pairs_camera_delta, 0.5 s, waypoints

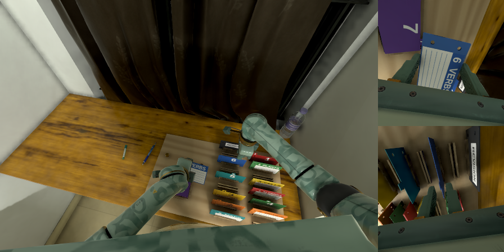R 224 125 740, 0 60 80, 22 -78 59, 20. L -6 185 697, 20 12 97, 25 -97 7, 76. Base. Camera 1541, 0 -60 -80

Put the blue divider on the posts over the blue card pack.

R: position x=+0 y=+0 z=+1 rotation rx=+0.1 ry=-0.2 rz=-0.4 | L: position x=-54 y=+45 z=+9 rotation rx=-29.9 ry=-11.3 rz=+2.3 grip=-3 | base forward=+0 left=+0 turn_left=+0.0
